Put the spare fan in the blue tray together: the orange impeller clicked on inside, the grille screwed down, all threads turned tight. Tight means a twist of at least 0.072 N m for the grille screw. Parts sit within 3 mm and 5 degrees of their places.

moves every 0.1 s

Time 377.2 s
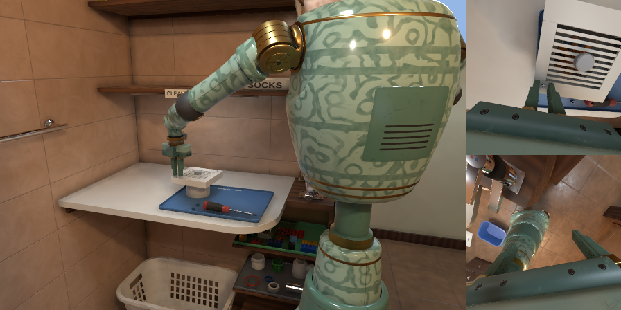C515 R617583534500600500592500539110e689525541 L444608561500600500590500456016e469530497

L500500500500525501484
L500500500500550501500
L501500500500561501500
L501500500500561500500
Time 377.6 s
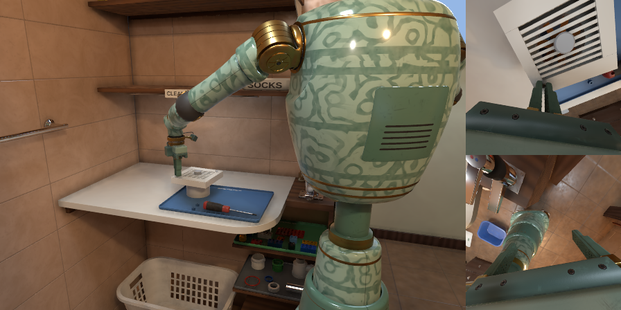C515 R617583534500600500592500539110e689525541 L444608561499600500540500409007e469530497

L501500500500560500500
L501500500500561500500
L500500500500561501500e498497500
L500500500500560501500
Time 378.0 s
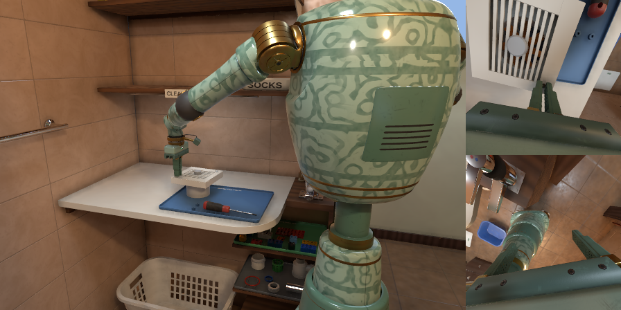C515 R617583534500600500592500539110e689525541 L444608561499600500454499411007e469529497

L500500500500561500500
L500500500500561500500
L500500500501561500500
L501500500501560501500
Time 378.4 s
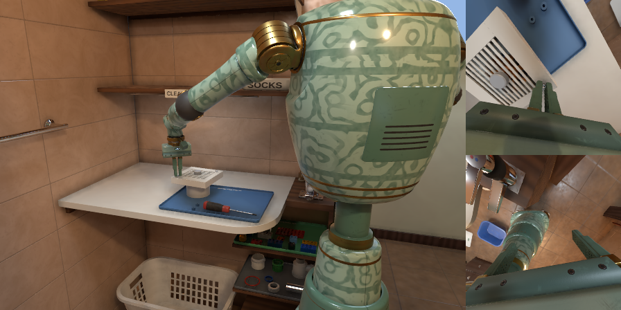C515 R617583534500600500592500539110e689525541 L444608561500600500402500481007e469529497

L501500500500560501500
L501500500500561501500
L501500500500561500500
L501500500500560500500
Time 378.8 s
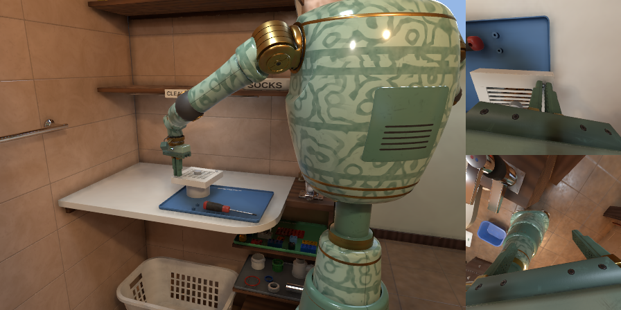C515 R617583534500600500592500539110e689525541 L444608561500600500424500565007e469530497

L501500500500561501500
L501500500501561501500
L501500500500561500500
L500499500500495500500
